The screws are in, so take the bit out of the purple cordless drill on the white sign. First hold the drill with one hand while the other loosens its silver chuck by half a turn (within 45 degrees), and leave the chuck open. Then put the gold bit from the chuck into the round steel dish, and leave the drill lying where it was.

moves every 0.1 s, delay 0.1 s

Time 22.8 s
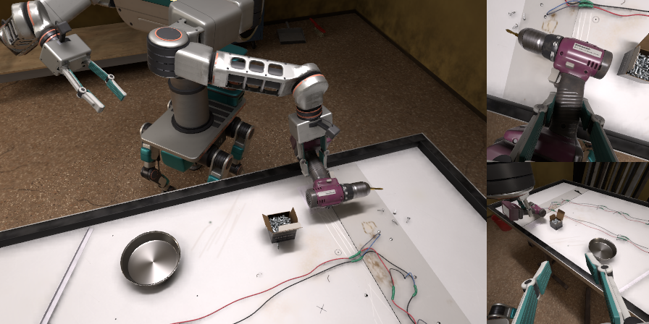C547 R418639430568557453456481413066e322641515 L555687414518597484405514473043e460609436

L493506506495524502500e510485496
L491507507495524502500e515485495
L490506507495522502500e514484496
L489507508496521502500e517487495
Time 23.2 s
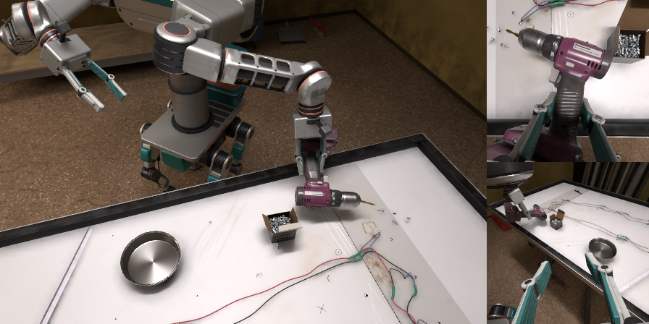C547 R418639430568557453456481413067e322641515 L553690416510597476401509496043e464606434

L489506507496518502500e514489496
L489506507497515501500e509492498
L491503505497510500500e504494500
Le501496500
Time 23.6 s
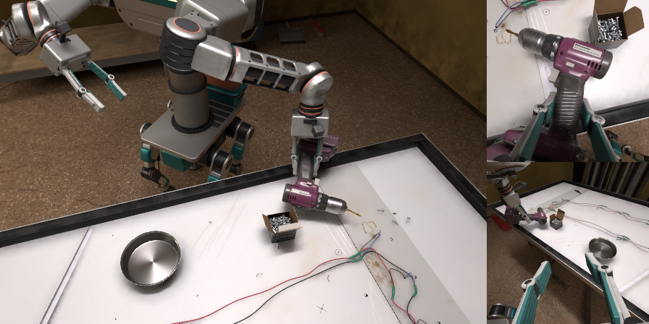C547 R418639430568557453455481413067e322642515 L550694418502596472401506515043e469602432

hold
hold
hold
L499495501498500499500
L499495501498500498500
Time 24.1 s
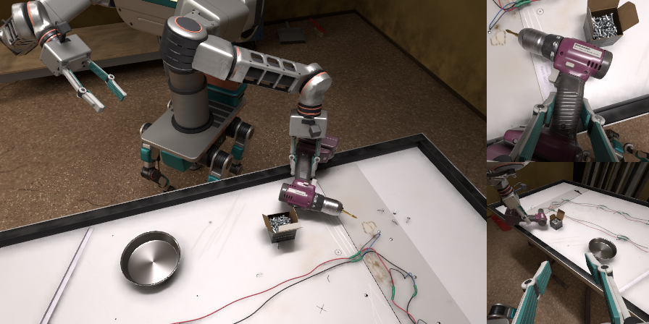C547 R418639430568557453455481413066e322641515 L549694418501596471402506518043e469601432

hold
hold
hold
L501501501498501498500
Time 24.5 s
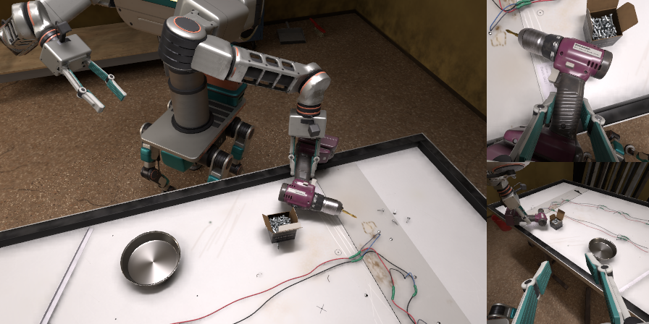C547 R418639430568557453455481413066e322641515 L548694418501595470402507518043e469602432

L501506501498501497500
L500511501
L500512501498500496500
L499511501e497514501
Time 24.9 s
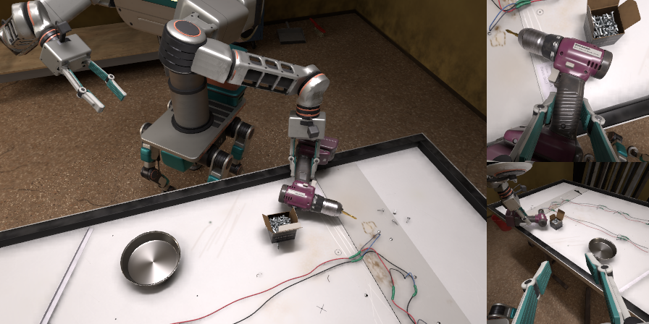C547 R418639430568557453455481413066e322641515 L549697418502595469402508519043e468604432

L499509502e498511501
L499506501e501507500
L500505501e501506500
hold
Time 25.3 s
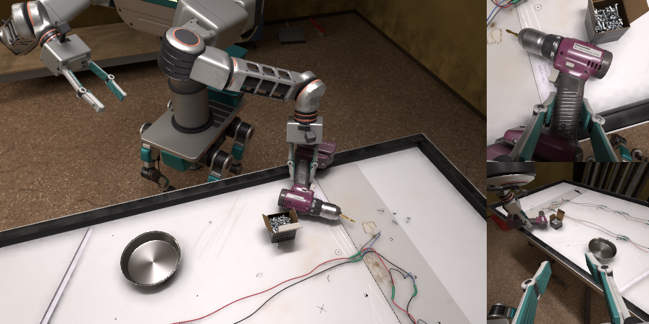C547 R418639430568557453455481413066e322641515 L549701418504595469402510519043e468608432

hold
hold
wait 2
L499499500500500500525
hold
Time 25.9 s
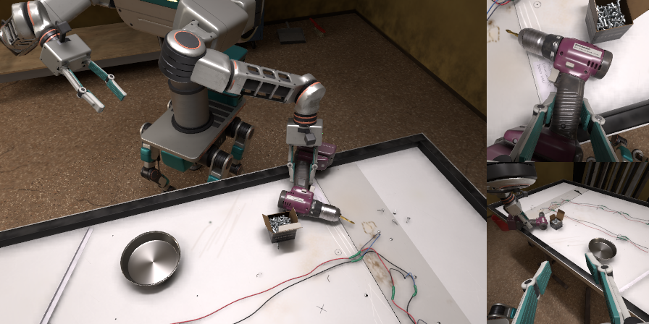C547 R418639430568557453455481413066e322641514 L549703418504595469402510519043e468610431

hold
hold
hold
hold
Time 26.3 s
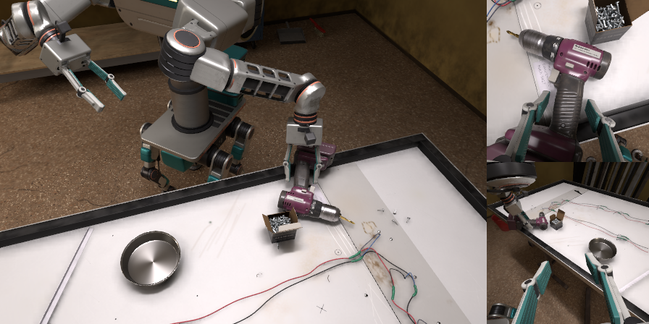C547 R417639430568557453455481413066e322642515 L549702418504595469402510519068e468609432

L500497502
L500490504
L499481506
L499471510
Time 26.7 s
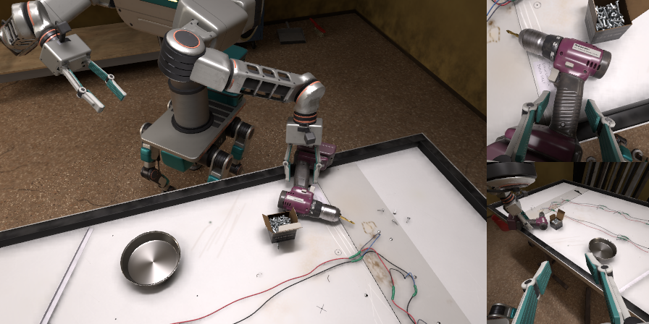C547 R417639430568557453455481413066e322642515 L549701419504595469402510519068e468608432

L501463508500498500500
L505459500501494501500
L510463490501488502496e498474506
L514470482501482502500
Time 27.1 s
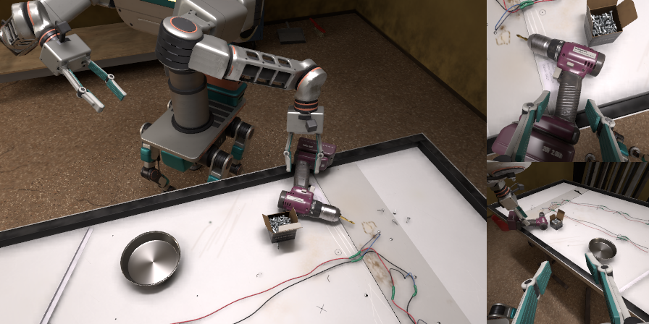C547 R417639430568557453455481413067e322641515 L549690421505595469402510516068e467599434

L517479478501478502492
L518486477501476502500
L517491477501475502496
L516493477500474502500
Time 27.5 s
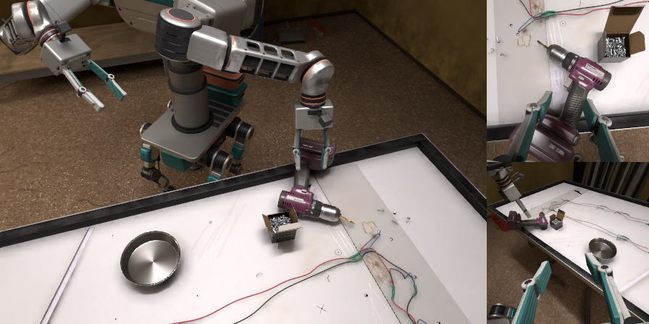C547 R417639430568557453455481413066e322641515 L553684415508595471400508497060e467599434

L516495477499474502496
L516497478499474502500
L516499477499474502497
L516500478499474501500
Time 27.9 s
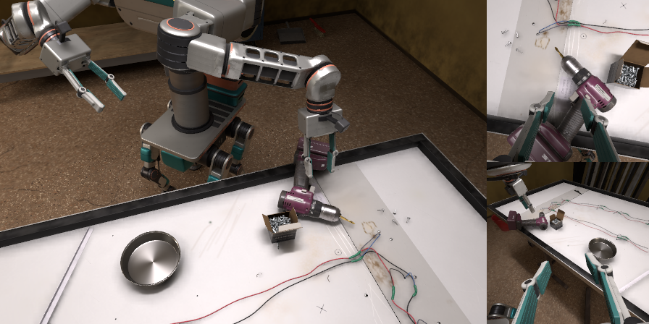C547 R417639430568557453455481413067e322641515 L558682408513596474405505470052e467604433

L515501478498474501496
L515502479498474501500
L515503478497474501496
L515504478497474500500
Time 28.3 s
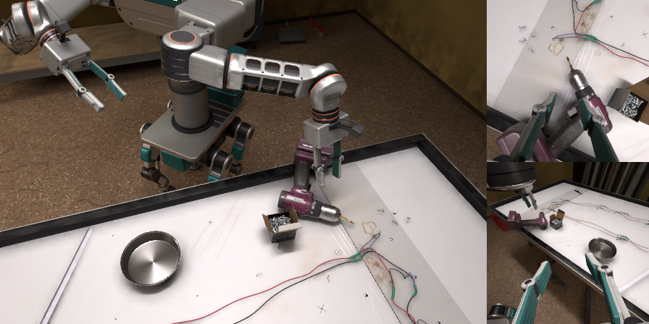C547 R417639430568557453455481413067e322641515 L563682401519596478417503445045e468610431

L515506478497474500496
L515509478496474500500e509523496
L516511478496475500496
L516514479496475500500
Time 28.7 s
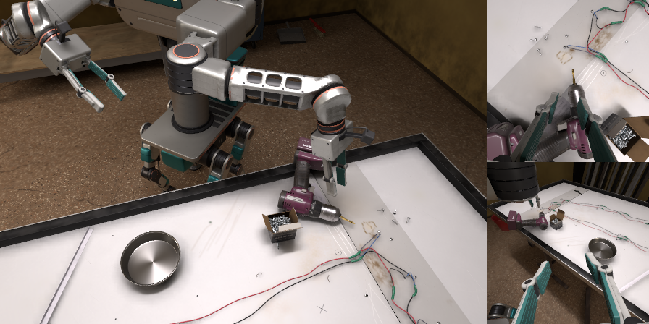C547 R417639430568557453455481413066e322641515 L568684395524595481435501424037e471618430

L514516481496476500496
L512518483496478499500
L510521487496482499497
L508523490497487499500
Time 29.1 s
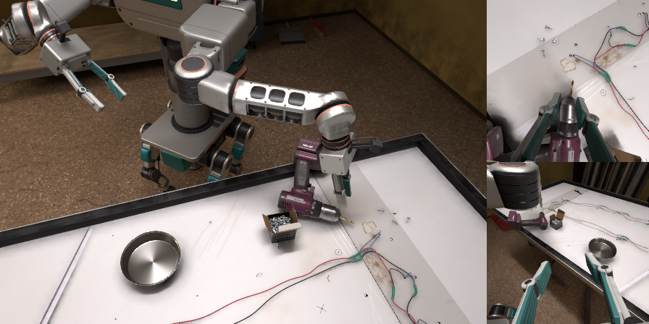C547 R417639430568557453455481413066e322641515 L573689388529595485459498409027e475628429

L506520494
L503514497499496500500
hold
L500502499
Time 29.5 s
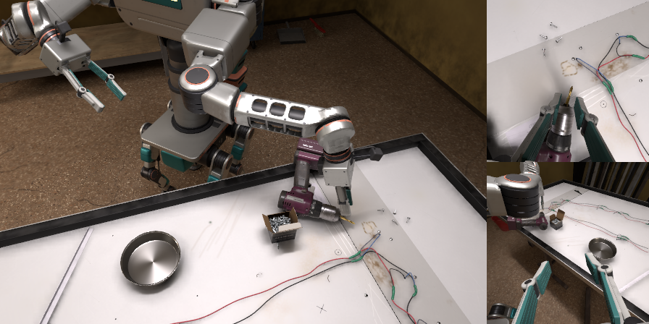C547 R417639430568557453455481413066e322641515 L574695386531594485467496406026e477632429

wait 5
L501501500
hold
hold
hold
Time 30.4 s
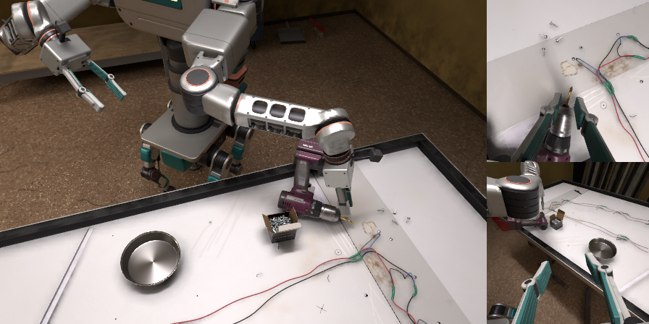C547 R417639430568557453455481413066e322641515 L575696386531594485467496406027e477633429

hold
L501509498501504499500
L503518496502507499500
L504526495503509499500
L505528495502507499500
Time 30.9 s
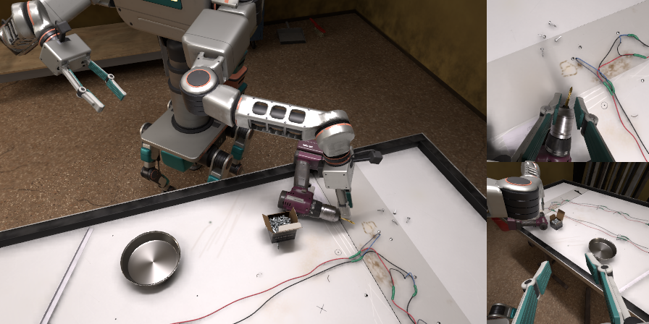C547 R417639430568557453455481413066e322641515 L575698385531594485464497407027e478635429

L504525496501505499500
L504520497
L503513498
hold
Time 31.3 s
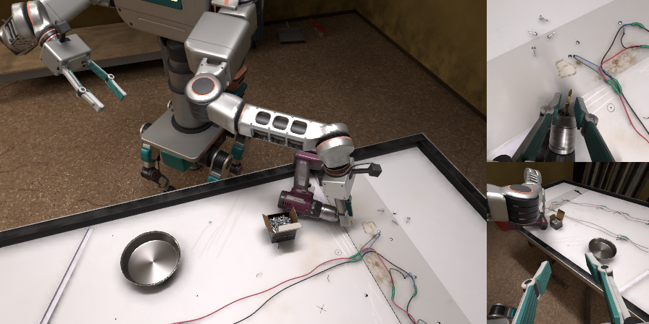C547 R417639430568557453455481413066e322641515 L576706384531594485459499409027e480640430

hold
L500500500500500500474
hold
hold
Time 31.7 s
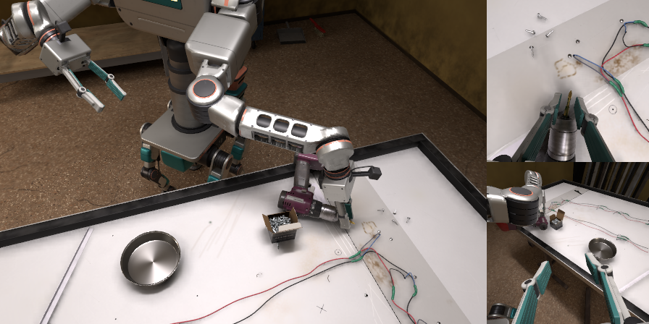C547 R417639430568557453455481413067e322641515 L577707384531594485458499409027e481640430

hold
hold
hold
hold
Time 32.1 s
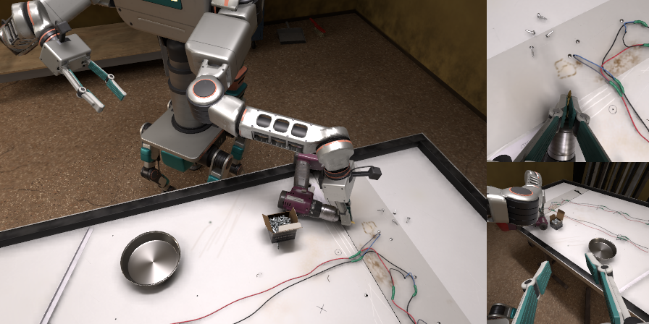C547 R417639430568557453455481413066e322641515 L577707384531594485458499409004e481640430

hold
L503500499
L506500498
L510500496
L514500495
L516499494
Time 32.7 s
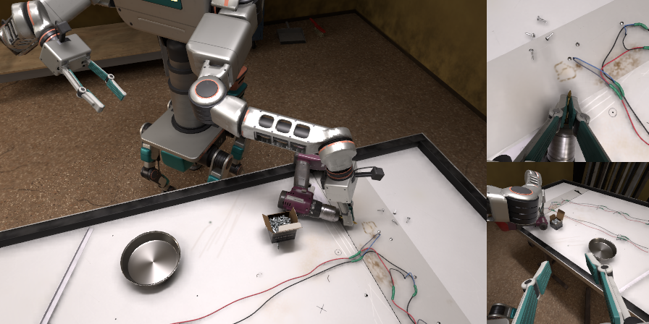C547 R417639430568557453455481413066e322641515 L579707383531594485459499409004e483640429

L517496493
L513481491500502501500
L506463490501505502500
L493448487502512504500e504455490
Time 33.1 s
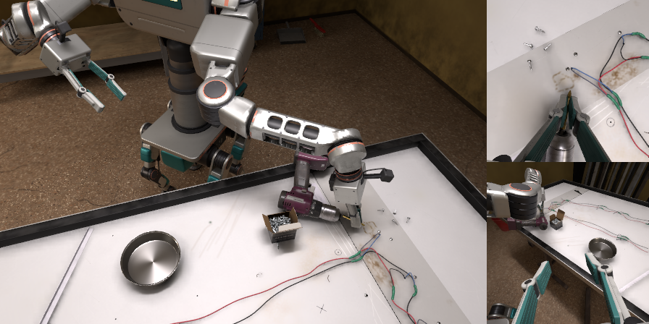C547 R417639430568557453455481413066e322641515 L583705381530594485458499409004e487640428

L481444487504518505500e498447492
L470447486504522506500
L462453486504524507500
L456461487504525508500
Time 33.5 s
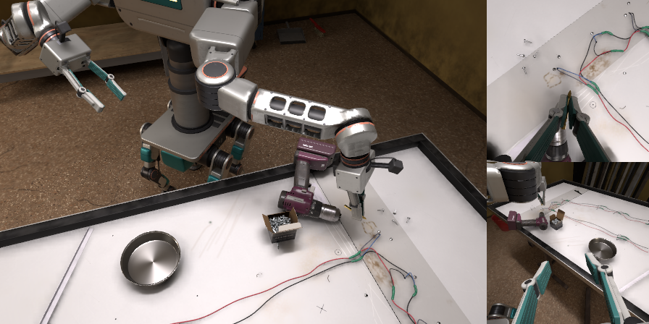C547 R417639430568557453455481413066e322641515 L578688377523596483442499418004e488626425

L453468488503526508500
L451474488502526508500
L451477489501526508500
L451480490501526508500
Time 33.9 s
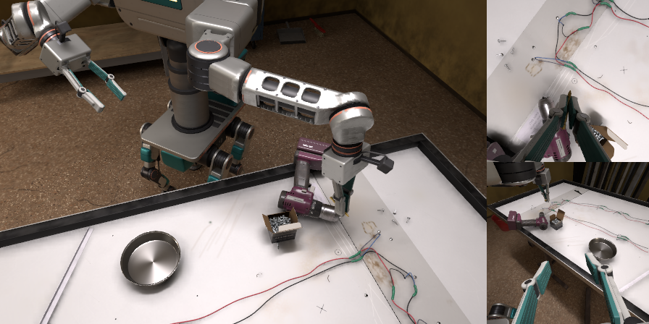C547 R417639430568557453455481413066e322641515 L562678372509598481421496439004e483610426

L451483490500526508500
L451486490499527507500
L451488490498527507500
L451490491497526507500
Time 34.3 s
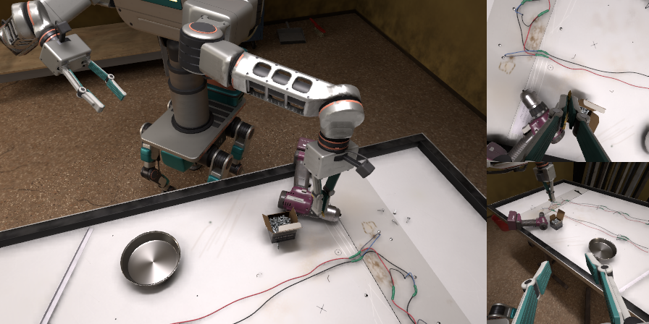C547 R417639430568557453455481413066e322641515 L547673369496598480407489464004e479601429

L452491492497526507500
L452493492496526508500
L452494492495526507500
L452495492494526507500
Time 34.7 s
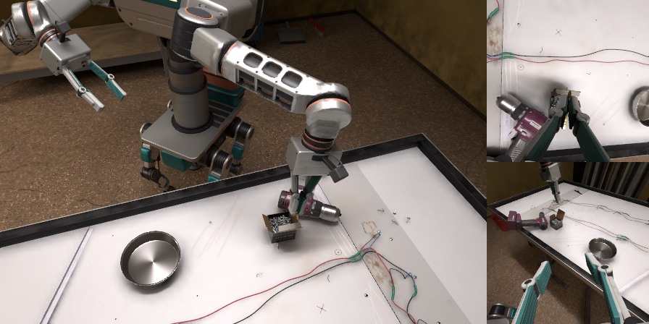C547 R417639430568557453455481413066e322641515 L534671367485597479402482487004e477596430

L452496492494525507500
L452497492493525507500
L452498492492525507500
L452499492491525507500
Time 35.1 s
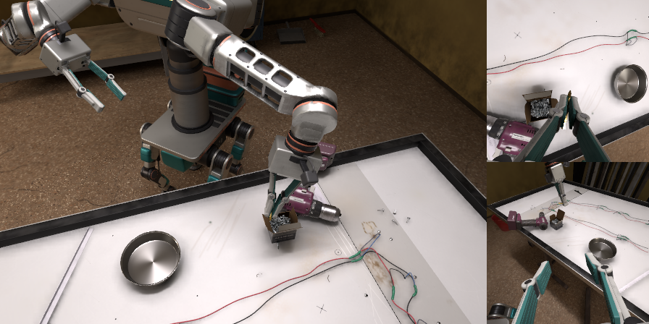C547 R417639430568557453455481413066e322641515 L519670365473594479404475515004e475591432

L452500493490525507500
L451501492490524507500
L451503492489524507500
L451503492489524507500e499492504
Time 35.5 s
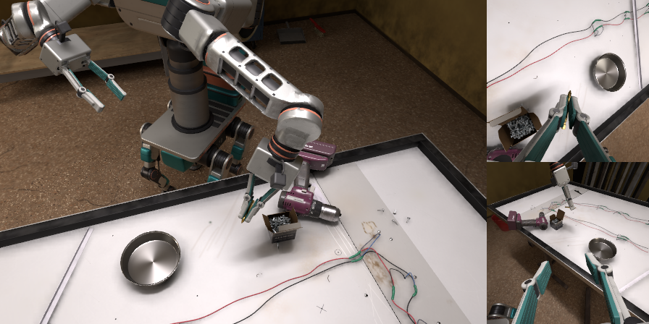C547 R417639430568557453455481413066e322641515 L504670363460589479414472542004e474587434

L450504493488523507500
L450505493487523507500
L449508493486522507500
L448509492485522507500
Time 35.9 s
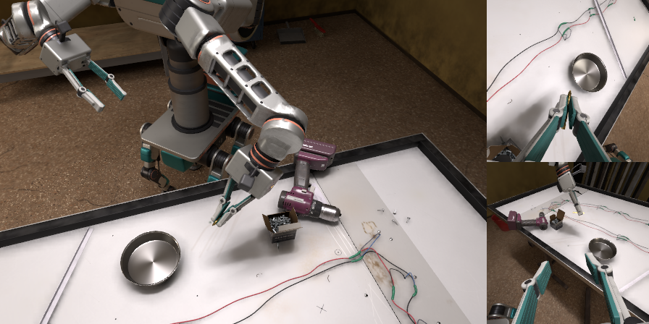C547 R417639430568557453455481413066e322641515 L487672360448583479431474568004e473586435

L447511492485522507500
L447512492484521507500
L446515492484520507500
L445519491483520507500e489524497
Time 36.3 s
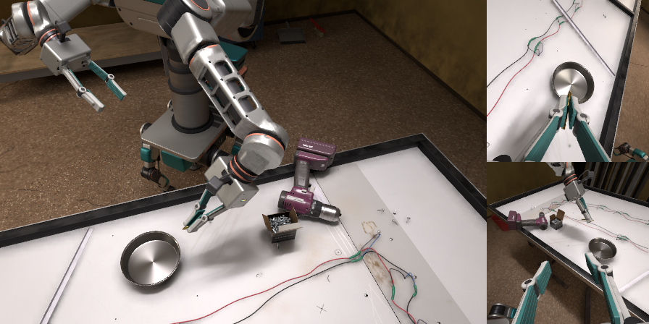C547 R417639430568557453455481413066e322641515 L471675358437575479451482585004e472588435

L444522491483519507500e485530498
L447525492484517506500e480540498
L452527493485514505500e481539499
L460526494489510504500e482538501
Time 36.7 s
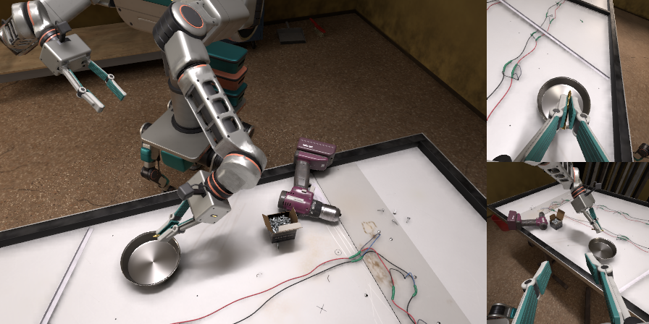C547 R417639430568557453455481413066e322641515 L455682355429568481469494595004e467599434

L468524495493506503500e484535502
L479517497e488526502
hold
hold
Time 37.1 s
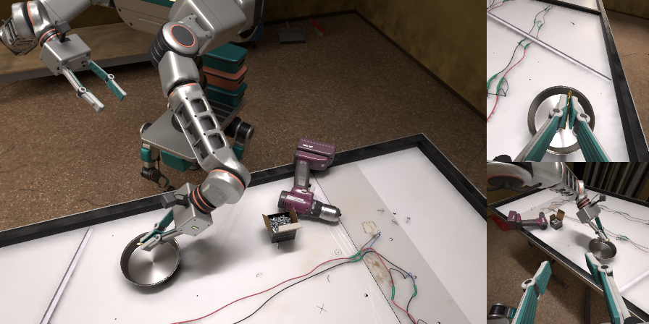C547 R417639430568557453455481413066e322641515 L447688354426565481474499597004e463607434

L499501500
hold
hold
hold
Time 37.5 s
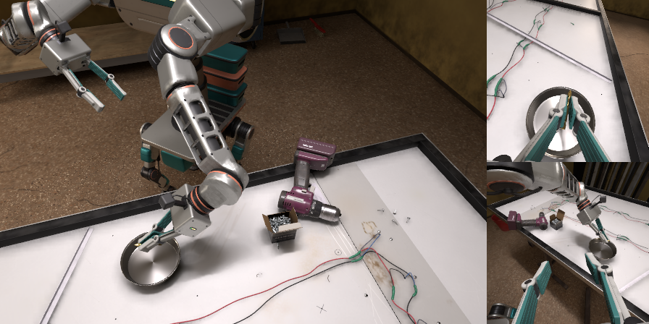C547 R417639430568557453455481413066e322641515 L446689354426564480474500597004e462608434

hold
L498512498
L495525497
L493536496
L492539496e502533498
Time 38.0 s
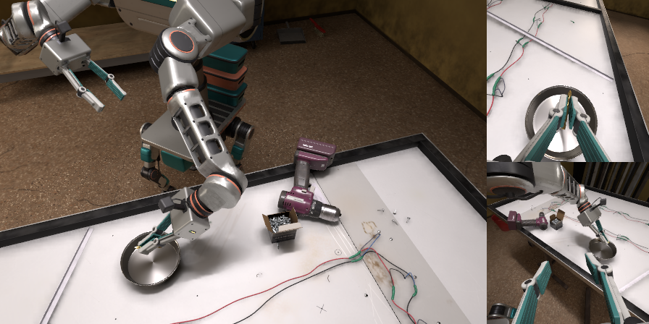C547 R417639430568557453455481413066e322641515 L445693353426565481474499597004e463610434

L493534497e499533501
L495527499e498528502
L497518500
hold
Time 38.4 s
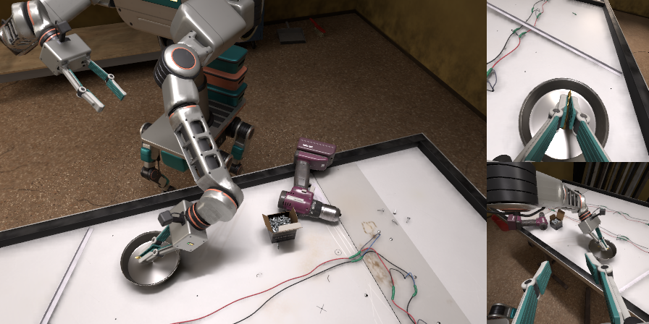C547 R417639430568557453455481413066e322641515 L443703352426565481474499597004e463620434

hold
hold
hold
L500501500500500500524
hold
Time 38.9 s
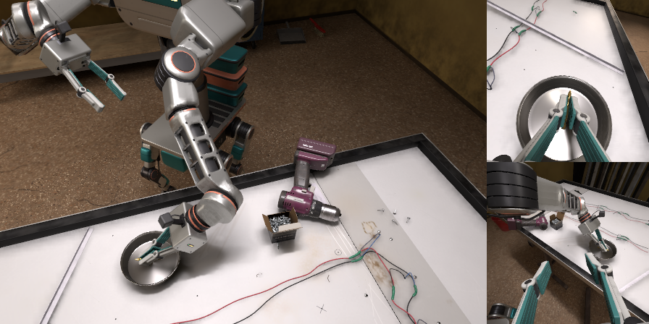C547 R417639430568557453455481413066e322641515 L443705352426564480474500597004e463622434

L500500500
hold
hold
hold
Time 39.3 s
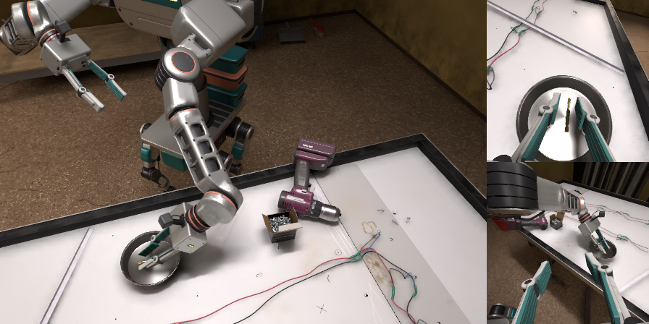C547 R417639430568557453455481413066e322641515 L443705352426564480474500597030e463622434

L504494501
L510484503
L518470505500500500540
L523455506
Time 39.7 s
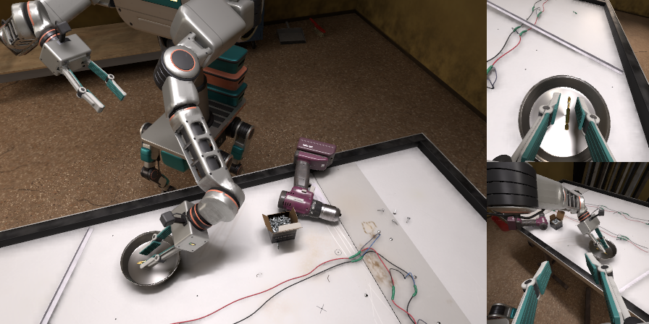C547 R417639430568557453455481413066e322641515 L445702353426564480474500597030e463621434

L525447507
L522443506
L517446505
L512451503
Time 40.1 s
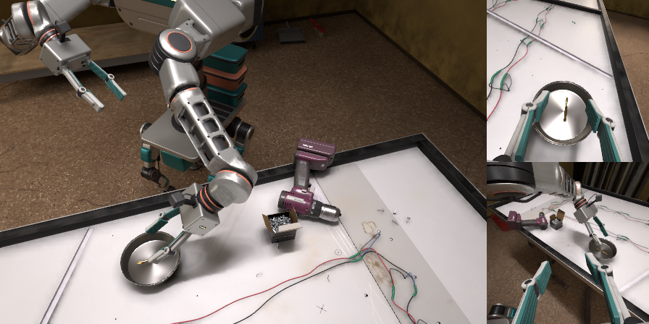C547 R417639430568557453455481413066e322641515 L452687355426564480473500596070e462611434

L507462502
L504476501
hold
hold
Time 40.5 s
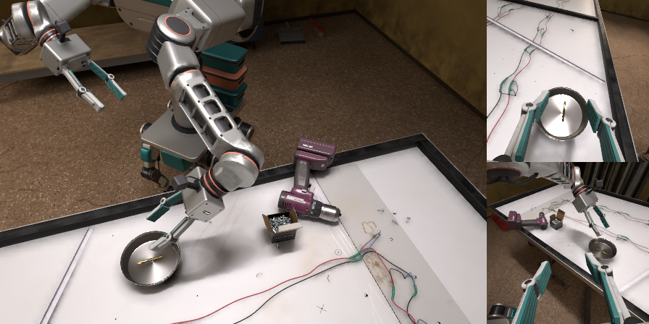C547 R417639430568557453455481413066e322641515 L454676355426564480474500596070e462603436

hold
hold
hold
hold
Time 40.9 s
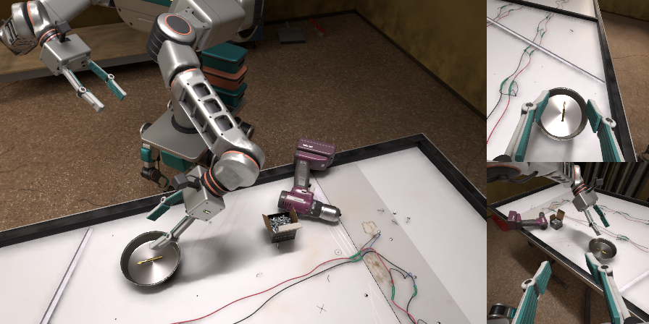C547 R417639430568557453455481413066e322641515 L454675355426564480474500597070e462602435

hold
hold
hold
hold
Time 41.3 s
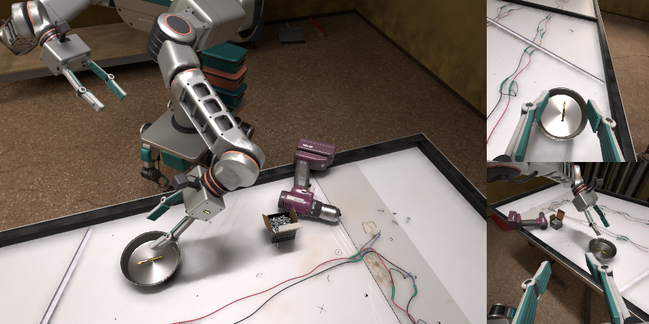C547 R417639430568557453455481413066e322641515 L454675355426564480474500597070e462602435

done
